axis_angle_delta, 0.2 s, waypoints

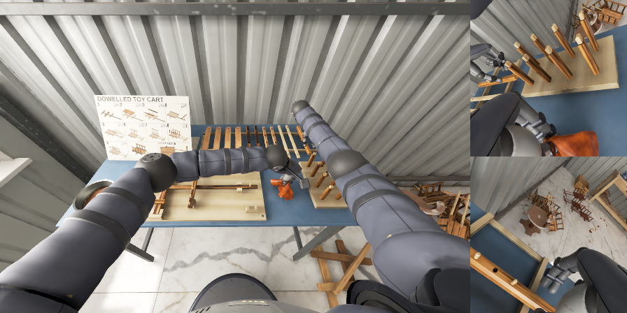R 664 -444 55, -5 0 -100, -11 -99 1, 27, tips 15 26 124, 23 68 125, 7 67 125, -10 41 66, -22 39 59. L 456 -253 58, -1 1 -100, -48 88 1, 0, tips 12 -41 124, 21 -51 126, 3 -52 127, -12 -47 122, -27 -83 109. Base. Camera 130 -9 579, 68 -8 -73, -11 -99 0

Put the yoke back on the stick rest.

right position: 0.0 0.0 0.1; gripper: 2.7; thumb: 0.0 -0.1 0.0; index: 0.0 0.0 0.0; ring: 0.0 0.0 0.0; little: 0.0 0.0 0.0
left position: 0.0 0.0 -2.0; rotation: -0.97 0.25 0.03 0.8; thumb: 0.6 -2.8 -1.3; index: -0.2 1.9 -0.9; middle: 0.1 1.1 -0.6; ring: 0.0 -0.1 0.0
base: 0.0 0.0 0.0
